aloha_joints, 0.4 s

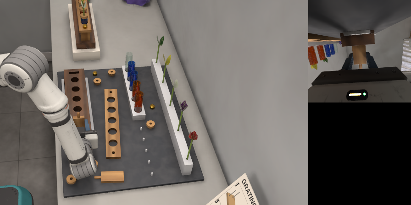R joints 30 59 103 58 87 16, 505 -39 82, 0 98 -21, -100 0 0, 39. Torso joints 562. Base. Camera 481 -999 1154, 21 68 -70, 98 -20 9
[0.525, 1.023, 1.801, 1.014, 1.526, 0.274, 0.35, 0.562, 0.000, 0.000, 0.000]

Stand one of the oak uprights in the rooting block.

[0.525, 1.045, 1.792, 1.015, 1.518, 0.263, 0.26, 0.562, 0.000, 0.000, 0.000]
